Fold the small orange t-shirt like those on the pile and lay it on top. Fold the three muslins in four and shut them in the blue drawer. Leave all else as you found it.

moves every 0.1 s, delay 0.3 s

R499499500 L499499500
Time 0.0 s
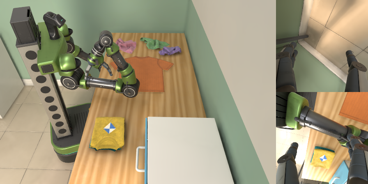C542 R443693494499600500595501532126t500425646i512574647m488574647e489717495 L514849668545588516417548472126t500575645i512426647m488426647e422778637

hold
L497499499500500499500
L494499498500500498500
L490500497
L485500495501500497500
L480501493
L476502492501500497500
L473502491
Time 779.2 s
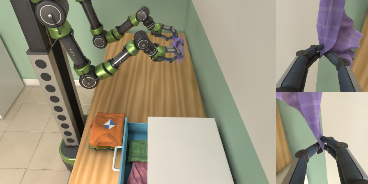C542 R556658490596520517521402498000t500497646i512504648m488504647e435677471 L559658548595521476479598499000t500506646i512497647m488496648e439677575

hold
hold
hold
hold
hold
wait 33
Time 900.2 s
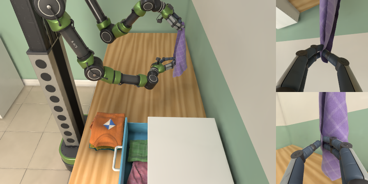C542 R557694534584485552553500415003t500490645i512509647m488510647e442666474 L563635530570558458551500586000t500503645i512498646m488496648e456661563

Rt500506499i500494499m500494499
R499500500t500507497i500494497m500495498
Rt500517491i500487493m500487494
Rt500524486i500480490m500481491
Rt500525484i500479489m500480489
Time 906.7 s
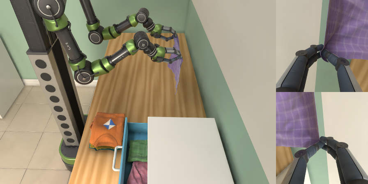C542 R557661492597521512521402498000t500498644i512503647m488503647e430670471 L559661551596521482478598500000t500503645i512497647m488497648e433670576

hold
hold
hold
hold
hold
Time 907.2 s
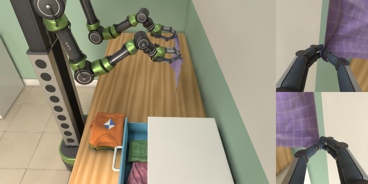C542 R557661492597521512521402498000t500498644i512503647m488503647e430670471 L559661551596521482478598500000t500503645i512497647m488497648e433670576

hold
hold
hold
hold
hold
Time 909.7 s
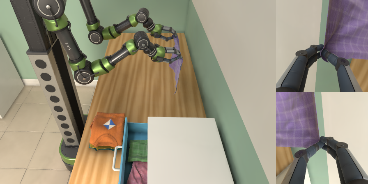C542 R557661492597521512521402498000t500498644i512503647m488504647e430670471 L559661551596521482479598500000t500503645i512497647m488497648e433670576

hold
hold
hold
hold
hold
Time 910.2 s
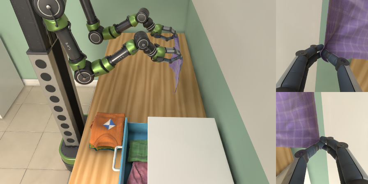C542 R557661492597521512521402498000t500498644i512503647m488504647e430670471 L559661551596521482479598500000t500503645i512497647m488497648e433670576

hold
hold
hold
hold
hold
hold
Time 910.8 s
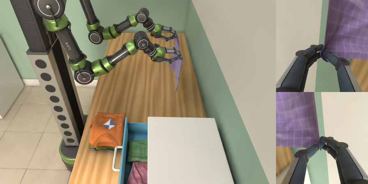C542 R557661492597521512521402498000t500498644i512503647m488504647e430670471 L559661551596521482478598500000t500503645i512497647m488497648e433670576

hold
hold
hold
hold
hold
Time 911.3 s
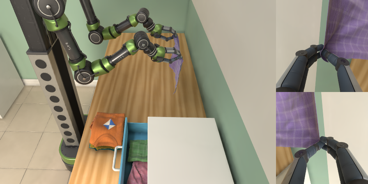C542 R557661492597521512521402498000t500498644i512503647m488504647e430670471 L559661551596521482478598500000t500503645i512497647m488497648e433670576

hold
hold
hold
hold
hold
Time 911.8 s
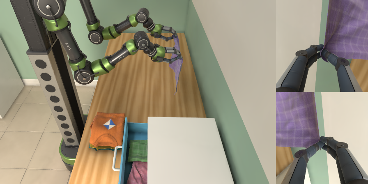C542 R557661492597521512521402498000t500498644i512503647m488504647e430670471 L559661551596521482479598500000t500503645i512497647m488497648e433670576

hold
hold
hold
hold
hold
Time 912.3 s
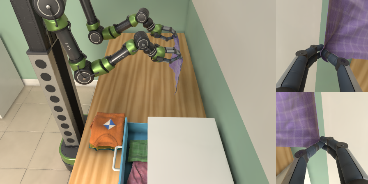C542 R557661492597521512521402498000t500498644i512503647m488504647e430670471 L559661551596521482479598500000t500503645i512497647m488497648e433670576

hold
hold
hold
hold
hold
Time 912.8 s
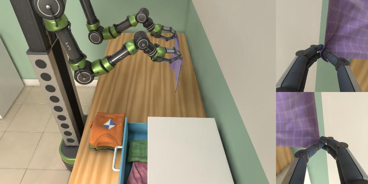C542 R557661492597521512521402498000t500498644i512503647m488504647e430670471 L559661551596521482479598500000t500503645i512497647m488497648e433670576

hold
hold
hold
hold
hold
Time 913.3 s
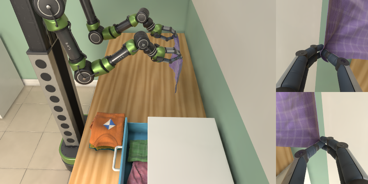C542 R557661492597521512521402498000t500498644i512503647m488503647e430670471 L559661551596521482479598500000t500503645i512497647m488497648e433670576

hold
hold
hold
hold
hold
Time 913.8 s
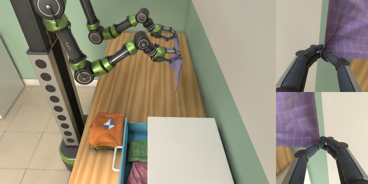C542 R557661492597521512521402498000t500498645i512503647m488503647e430670471 L559661551596521482478598500000t500503645i512497647m488497648e433670576

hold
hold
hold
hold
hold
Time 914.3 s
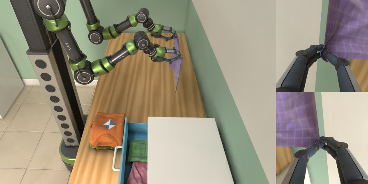C542 R557661492597521512521402498000t500498644i512503647m488503647e430670471 L559661551596521482478598500000t500503645i512497647m488497648e433670576

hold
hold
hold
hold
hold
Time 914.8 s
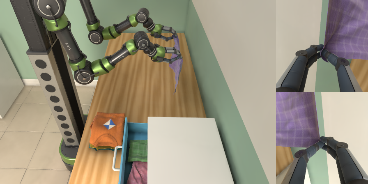C542 R557661492597521512521402498000t500498645i512503647m488503647e430670471 L559661551596521482478598500000t500503645i512497647m488497648e433670576

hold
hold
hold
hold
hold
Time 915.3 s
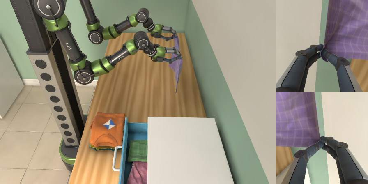C542 R557661492597521512521402498000t500498644i512503647m488503647e430670471 L559661551596521482479598500000t500503645i512497647m488497648e433670576

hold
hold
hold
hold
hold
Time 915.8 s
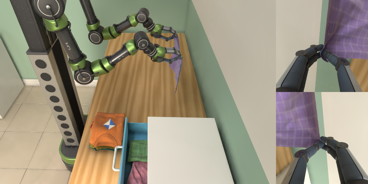C542 R557661492597521512521402498000t500498644i512503647m488503647e429670471 L559661551596521482479598500000t500503645i512497647m488497648e433670576

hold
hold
B499500500
B493500500
B482500500
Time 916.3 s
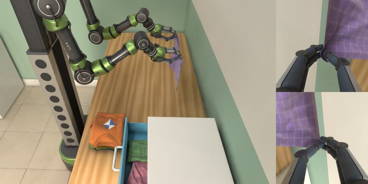C542 R557661492597521512521402498000t500498644i512503647m488503647e430670471 L559661551596521482478598500000t500503645i512497647m488497648e433670576

B471500500
B461500500
B451500500
B444500500
B439500500
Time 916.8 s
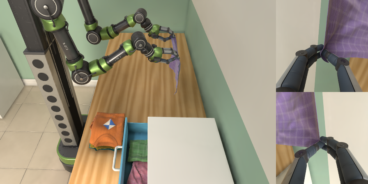C542 R551662492597521512522402498000t500498644i512503647m488503647e422670472 L553662551596522482478598500000t500503645i512497647m488497648e425670576

B436500500
B434500500
B434500500
B436500500
B440500500
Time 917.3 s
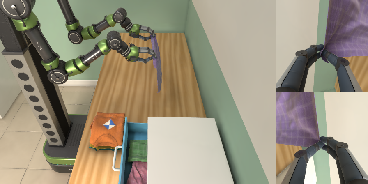C542 R519661493597521512521402498000t500498644i512503647m488503647e392670473 L521661552596521482479598500000t500503645i512497647m488497648e395670577

B446500501
B454500501
B463500500
B473500499
B484500500
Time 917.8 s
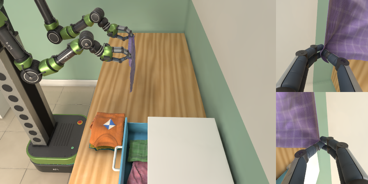C542 R488661494597521512521402498000t500498644i512503647m488503647e359670474 L490661554596521482479598500000t500503645i512497647m488497648e362670578

hold
hold
B500500500
hold
hold
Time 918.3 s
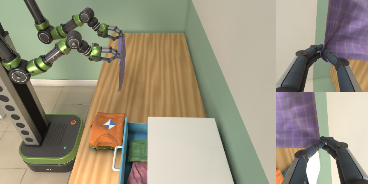C542 R472660495597521512521402498000t500498644i512503647m488503647e346670475 L474660554596521482479598500000t500503645i512497647m488497648e349670579

hold
hold
hold
hold
hold
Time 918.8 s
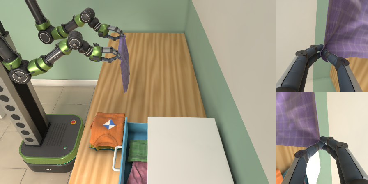C542 R473661495597521512521402498000t500498644i512503647m488504647e346670475 L475661554596521482479598500000t500503645i512497647m488497648e349670579

hold
hold
hold
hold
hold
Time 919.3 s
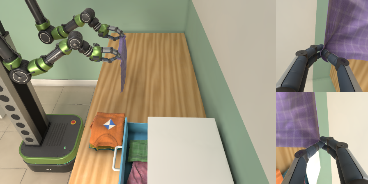C542 R473661495597521512521402498000t500498644i512503647m488503647e346670475 L475661554596521482478598500000t500503645i512497647m488497648e349670579

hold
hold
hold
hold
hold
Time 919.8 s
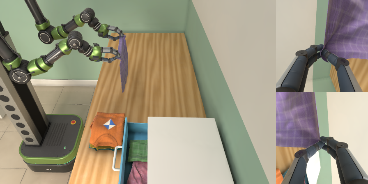C542 R473661495597521512521402498000t500498644i512503647m488504647e346670475 L475661554596521482478598500000t500503645i512497647m488497648e349670579

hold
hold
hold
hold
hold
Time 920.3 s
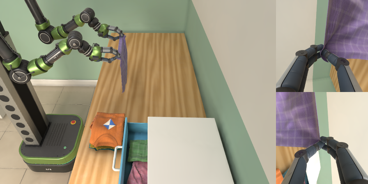C542 R473661495597521512521402498000t500498644i512503647m488504647e346670475 L475661554596521482479598500000t500503645i512497647m488497648e349670579

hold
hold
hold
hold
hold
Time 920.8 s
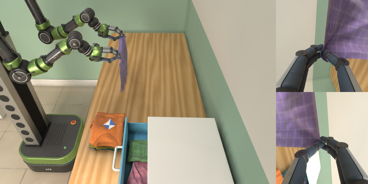C542 R473661495597521512521402498000t500498644i512503647m488503647e346670475 L475661554596521482479598500000t500503645i512497647m488497648e349670579

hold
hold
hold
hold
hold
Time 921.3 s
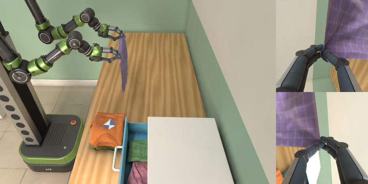C542 R473661495597521512521402498000t500498644i512503647m488504647e346670475 L475661554596521482479598500000t500503645i512497647m488497648e349670579

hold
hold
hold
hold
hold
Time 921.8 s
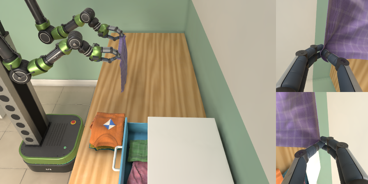C542 R473661495597521512521402498000t500498644i512503647m488503647e346670475 L475661554596521482478598500000t500503645i512497647m488497648e349670579

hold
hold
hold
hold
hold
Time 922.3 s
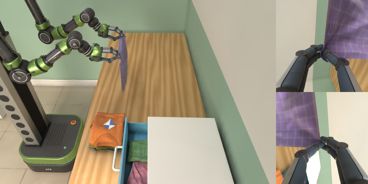C542 R473661495597521512521402498000t500498644i512503647m488503647e346670475 L475661554596521482479598500000t500503645i512497647m488497648e349670579

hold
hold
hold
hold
R492498500 L492500500
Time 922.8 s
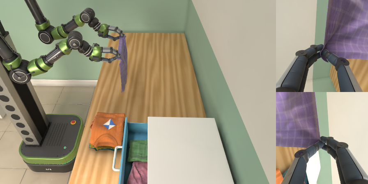C542 R473661495597521512521402498000t500498644i512503647m488503647e346670475 L475661554596521482478598500000t500503645i512497647m488497648e349670579

R483497501 L484500499500501500500
R472497501499500499500 L473502500500501499500
R464498501499500497500 L464504500500501497500
R457501501500500495500 L457509501499500495500
R452504502500500494500 L452512502499500494500
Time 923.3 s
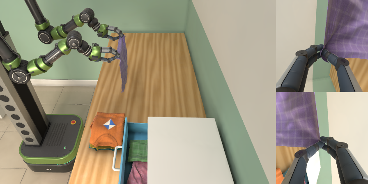C542 R471661495597521512522402498000t500498644i512503647m488503647e344670474 L473661554596521482478598500000t500503645i512497647m488497648e347670579

R447507502500500493500 L447514502499500493500
R443510502500500494500 L443515502500500494500
R441511502500500495500 L441515502500500495500
R439512501500500496500 L439514502500500496500
R440514502500500497500 L440515502
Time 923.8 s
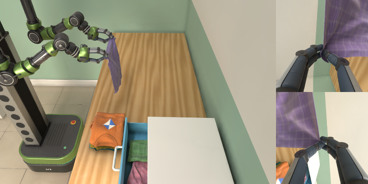C542 R456661496598516511517401499000t500498644i512503647m488504647e325671471 L458664555597516481483599500000t500503645i512497647m488497648e327671583

R444516502 L444516502
R457518501500500500500 L457518502500500500500
R474521500500500502500 L474521501500500502500
R502524500500500504500 L502525500500500504500
R529527499500500506500 L528528500500500506500
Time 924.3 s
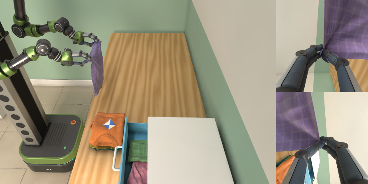C542 R429667497599510511510401499000t500498644i512503647m488504647e299665459 L432671556598510481489599500000t500503645i512497647m488497648e299664594

R550529499500500508500 L549529499500500507500
R562530498500500509500 L560529499500500509500
R567530498500500510500 L564528498500500510500
R567530497501499510500 L564528498500500511500
R565530497501500511500 L562529498500500511500
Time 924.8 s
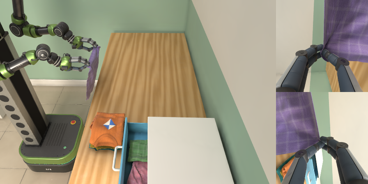C542 R430677497598516511516401499000t500498644i512503647m488504647e300666460 L433681556597516481484599500000t500503645i512497647m488497648e300665593

R561532497501500511500 L559530498501500511500
R557533498500500511500 L554532499501500511500
R552534499500500511500 L548533499500500511500
R545534499500500510500 L542533499500500510500
R538533499500500509500 L535532499500500509500
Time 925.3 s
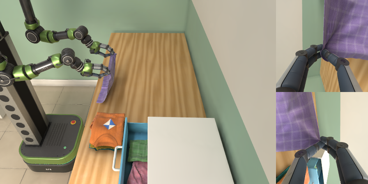C542 R458691496595529511530405498000t500499644i512503647m488504647e327671471 L459695555594530482470595500000t500503645i512497647m488497648e328671583

R530530499500500509500 L528528499500500508500
R523526498500500508500 L521524500500500508500
R515519499500500506500 L514518500
R509513499 L508512500501500504500
R504507500500500502500 L504507500
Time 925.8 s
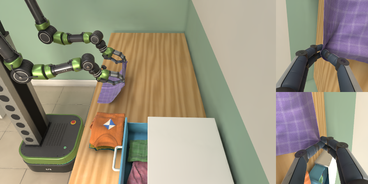C542 R477706495590542512543410498000t500499644i512503647m488504648e349669475 L477709554589542482457590501000t500503645i512497647m488497648e350670579

hold
hold
hold
hold
hold
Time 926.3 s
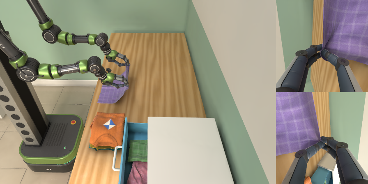C542 R482712495587547512548412498000t500499643i512503647m488504648e356667475 L481715554586547482452588501000t500503645i512497647m488497648e356668578

hold
hold
hold
hold
hold
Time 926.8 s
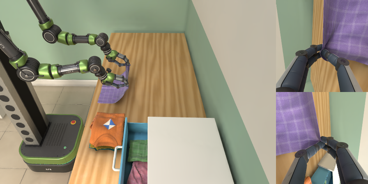C542 R482712495587547512548412498000t500499643i512503647m488504648e356667476 L481715554586547482452588501000t500503645i512497647m488497648e356668578

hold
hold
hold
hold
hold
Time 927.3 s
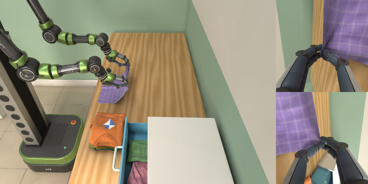C542 R482712495587547512548412498000t500500643i512503647m488504648e356667476 L481715554586547482452588501000t500503645i512497647m488497648e356668578

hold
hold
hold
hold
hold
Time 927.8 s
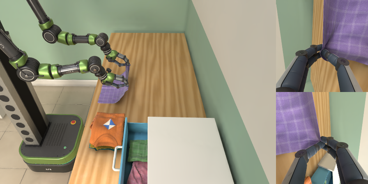C542 R482712495587547512548412498000t500500643i512503647m488504648e356667476 L481715554586547482452588501000t500503645i512497647m488497648e356668578

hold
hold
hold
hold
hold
